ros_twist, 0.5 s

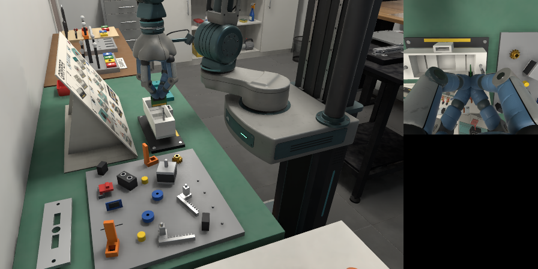R 378 -40 1010, 1 6 -100, 71 70 4, 3, tips 0 -11 154, 11 0 155, 0 11 155, -11 0 155. Base. Camera 545 741 1359, -30 -80 -53, -93 36 -1

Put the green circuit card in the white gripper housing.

twist: {linear: {x: -0.008, y: -0.013, z: -0.060}, angular: {x: 0.00, y: 0.00, z: 0.00}}
gripper: {position: 0.000}
thumb: {thumb_x: 0.000, thumb_y: 0.000, thumb_z: 0.000}
index: {index_x: 0.000, index_y: 0.000, index_z: 0.000}
middle: {middle_x: 0.000, middle_y: 0.000, middle_z: 0.000}
ring: {ring_x: 0.000, ring_y: 0.000, ring_z: 0.000}
cmd_vel: {linear: {x: 0.000, y: 0.000}, angular: {z: 0.000}}
